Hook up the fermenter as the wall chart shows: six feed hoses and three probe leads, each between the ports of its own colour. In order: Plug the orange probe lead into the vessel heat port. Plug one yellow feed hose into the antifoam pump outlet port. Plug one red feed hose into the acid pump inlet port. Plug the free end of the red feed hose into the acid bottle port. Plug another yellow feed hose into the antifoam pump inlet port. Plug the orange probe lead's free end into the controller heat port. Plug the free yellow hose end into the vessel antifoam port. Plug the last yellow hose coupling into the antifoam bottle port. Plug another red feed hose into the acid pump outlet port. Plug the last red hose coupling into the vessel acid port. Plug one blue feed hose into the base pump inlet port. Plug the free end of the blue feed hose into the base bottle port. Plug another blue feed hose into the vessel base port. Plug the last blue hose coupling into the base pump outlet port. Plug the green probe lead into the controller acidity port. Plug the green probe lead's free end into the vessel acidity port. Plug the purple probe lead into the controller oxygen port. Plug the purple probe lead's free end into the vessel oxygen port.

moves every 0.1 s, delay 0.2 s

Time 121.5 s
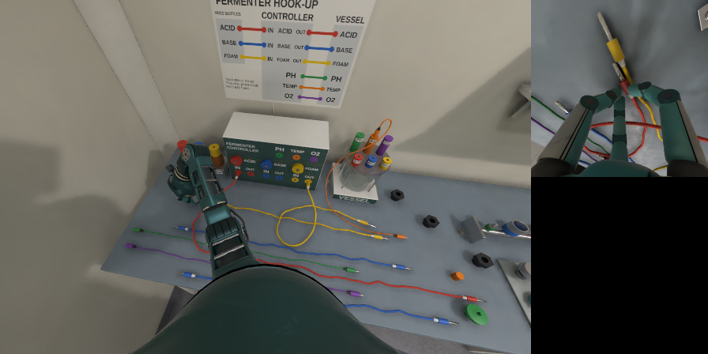C552 R430666351499600500596501528009t500494655i521512652m492504656e474623298

R498500493t500506498i497499499m508495496
R499501497t500507497i497498498m509495495
Rt500506497m508495495
Rt500505497m507496496
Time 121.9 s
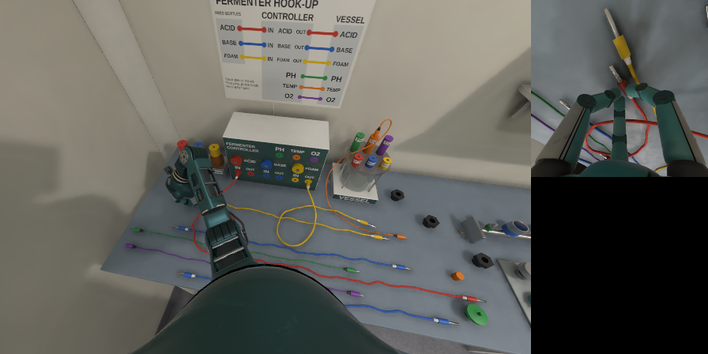C552 R429666349499600500596501528006t500493654i517510653m493504654e474625296

Rt500504497m507496496
hold
Rm506497496
Rt500499498i501500500m501499497
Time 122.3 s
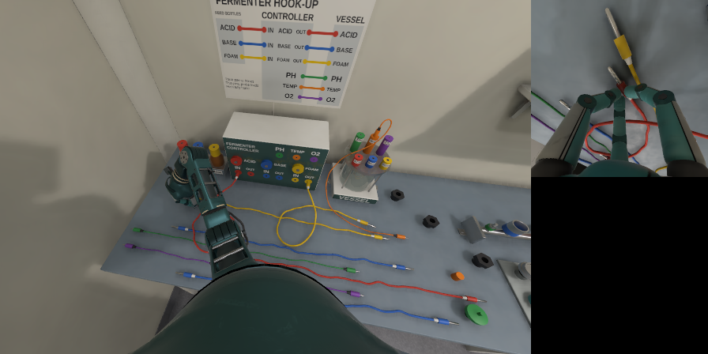C552 R429666349499600500596501528004t500494653i515509651m493504654e474625296

R500501501t500490500i501501501m493504499
Rt500486499i502501501m489507499
Rt500488500
R501502501t500494500i501501501
